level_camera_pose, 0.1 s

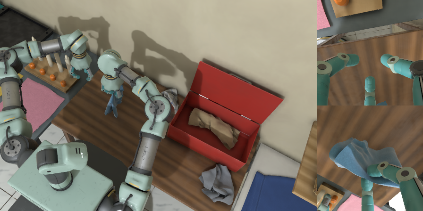R -95 1068 699, 3 100 5, -42 5 -91, 65, tips 0 -105 133, 9 -1 141, -7 -2 140. L -255 1126 836, 0 100 0, 18 0 98, 40, tips 0 28 147, 24 -14 146, -24 -14 147. Base. Camera 1232, 9 85 52, 99 -10 0
R476767425503600505458505409065t500500500i500500500m500500500 L436781459500600500518500598040t500500500i500500500m500500500 B500500500

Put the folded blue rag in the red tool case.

R476767425503600505458505409064i486498492m514498492 Li501500500
